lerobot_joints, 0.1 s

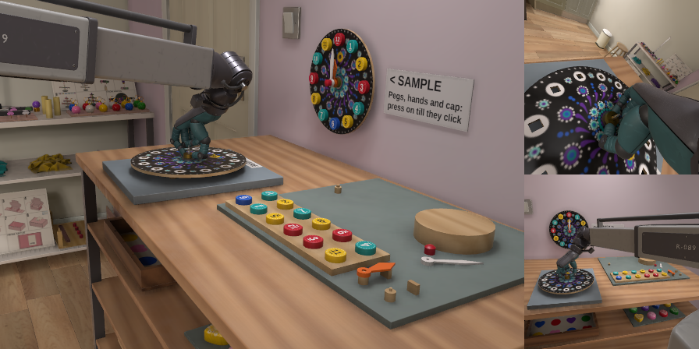R joints -19 81 249 37 -82 -93, 686 331 43, -1 -1 -100, -27 96 -1, 4, tips 17 30 104, 18 65 105, 7 32 76, -8 29 69, -16 30 59. Torso joints 705. Base. Camera 137 -738 350, 55 79 -27, 82 -57 2
{"j1.pos": -18.5, "j2.pos": 81.2, "j3.pos": 248.9, "j4.pos": 37.1, "j5.pos": -82.0, "j6.pos": -92.7, "grip.pos": 4, "thumb_x.pos": 17.1, "thumb_y.pos": 29.6, "thumb_z.pos": 103.8, "index_x.pos": 18.3, "index_y.pos": 65.1, "index_z.pos": 104.7, "middle_x.pos": 6.8, "middle_y.pos": 31.8, "middle_z.pos": 76.1, "ring_x.pos": -7.9, "ring_y.pos": 28.7, "ring_z.pos": 68.9, "little_x.pos": -16.5, "little_y.pos": 30.0, "little_z.pos": 59.4, "t1.pos": 704.9, "forward.pos": 0.0, "left.pos": 0.0, "turn_left.pos": 0.0}

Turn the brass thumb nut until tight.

{"j1.pos": -19.0, "j2.pos": 80.5, "j3.pos": 197.9, "j4.pos": 35.1, "j5.pos": -65.5, "j6.pos": -70.8, "grip.pos": 0, "thumb_x.pos": 18.6, "thumb_y.pos": 39.1, "thumb_z.pos": 99.6, "index_x.pos": 19.7, "index_y.pos": 56.6, "index_z.pos": 100.4, "middle_x.pos": 6.8, "middle_y.pos": 31.8, "middle_z.pos": 72.1, "ring_x.pos": -7.9, "ring_y.pos": 27.7, "ring_z.pos": 64.9, "little_x.pos": -16.5, "little_y.pos": 31.1, "little_z.pos": 57.4, "t1.pos": 704.9, "forward.pos": 0.2, "left.pos": 0.0, "turn_left.pos": 0.0}
